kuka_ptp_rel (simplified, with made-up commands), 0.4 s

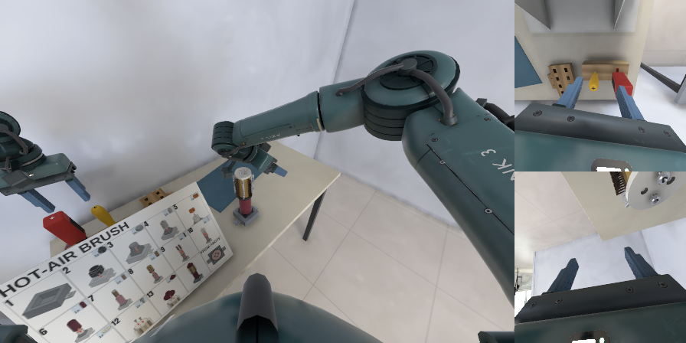R joints 109 -5 -121 77 -99 93 -49, 544 -49 294, 44 -56 -70, 79 61 0, 85. L joints 117 83 -115 96 -87 91 43, 402 488 287, 0 0 -100, -51 86 0, 62. Torso joints 433. Base. Head 0 40. Camera 114 0 630, 76 0 -64, 0 -100 0

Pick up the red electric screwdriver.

R: PTP_REL {A1 2.46, A2 -0.76, A3 -4.22, A4 12.51, A5 -22.81, A6 -17.06, A7 -6.53}
L: PTP_REL {A1 -3.88, A2 1.31, A3 -0.36, A4 -11.17, A5 -0.88, A6 -3.51, A7 -0.30}
